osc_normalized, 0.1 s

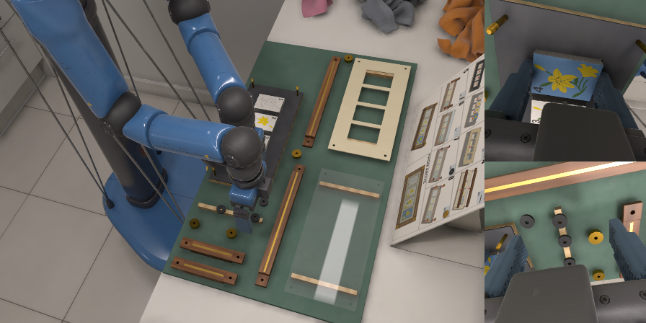R 457 -292 90, 0 0 -100, 0 -100 0, 94. L 385 -149 44, -3 6 -100, -100 0 3, 69. Base. Camera 725 -796 1074, -28 51 -82, 94 33 -11

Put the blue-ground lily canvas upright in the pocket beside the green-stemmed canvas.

[0.000, 0.000, 0.000, 0.000, 0.000, 0.000, -1.00, -0.006, 0.008, -0.007, -0.012, -0.011, 0.002, -0.25, 0.000, 0.000, 0.000]
